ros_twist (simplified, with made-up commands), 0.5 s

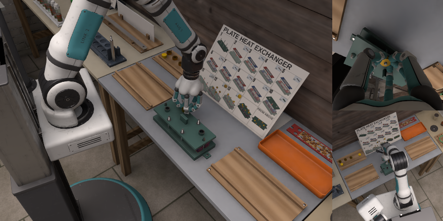R 485 -7 82, -7 -7 -100, -5 -100 8, 18, tips 0 -15 144, 12 1 142, 8 12 144, -6 20 146, -13 -15 144. Base. Camera 50 -701 886, 31 63 -71, 90 -43 2

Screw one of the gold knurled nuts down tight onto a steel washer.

twist: {linear: {x: 0.001, y: 0.000, z: 0.000}, angular: {x: 0.00, y: 0.00, z: 0.00}}
gripper: {position: 0.028}
thumb: {thumb_x: -0.002, thumb_y: -0.033, thumb_z: 0.016}
index: {index_x: 0.016, index_y: -0.002, index_z: 0.003}
middle: {middle_x: 0.030, middle_y: 0.020, middle_z: 0.013}
ring: {ring_x: -0.010, ring_y: 0.068, ring_z: 0.030}
little: {little_x: -0.044, little_y: -0.041, little_z: 0.025}
cmd_vel: {linear: {x: 0.000, y: 0.000}, angular: {z: 0.000}}
